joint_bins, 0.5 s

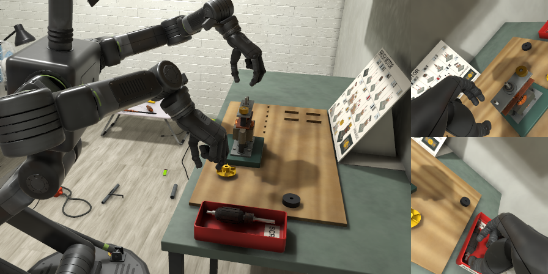R joints 142 66 -121 128 -107 75 -106, 458 -279 136, 0 -1 -100, 98 -19 0, 17, tips 15 24 125, 15 70 125, 6 43 74, -10 40 66, -21 39 59. L joints 109 34 -73 93 80 -80 33, 564 85 221, 1 0 -100, -88 47 -1, 36, tips 15 -21 124, 23 -73 125, 6 -72 125, -10 -40 66, -21 -39 60. Torso joints 193. Base. Camera 452 -1085 601, 0 90 -44, 100 1 2

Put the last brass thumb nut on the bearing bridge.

128 128 128 128 128 128 128 45 128 128 128 128 128 128 128 128 128 128 128 128 128 128 128 94 173 122 155 99 149 142 95 128 128 128 128 128 128 128 128 128 128 128 128 128 128 128 128 128 128 128
